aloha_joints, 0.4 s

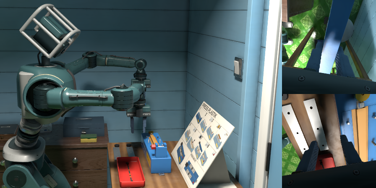R joints 92 18 -93 92 -89 87 -15, 453 -21 921, 1 0 -100, 100 0 1, 44. L joints 112 56 -115 77 104 -86 -74, 519 406 972, 0 -1 -100, 100 -1 0, 25. Torso joints 360. Base. Camera 230 -1763 1477, 13 97 -21, 99 -13 2
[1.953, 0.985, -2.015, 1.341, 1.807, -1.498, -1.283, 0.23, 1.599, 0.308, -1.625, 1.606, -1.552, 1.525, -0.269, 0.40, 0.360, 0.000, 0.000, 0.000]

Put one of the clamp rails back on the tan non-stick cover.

[1.955, 0.985, -2.014, 1.342, 1.806, -1.500, -1.282, 0.00, 1.533, 0.352, -1.683, 1.894, -1.645, 1.467, -0.018, 0.40, 0.360, 0.000, 0.000, 0.000]
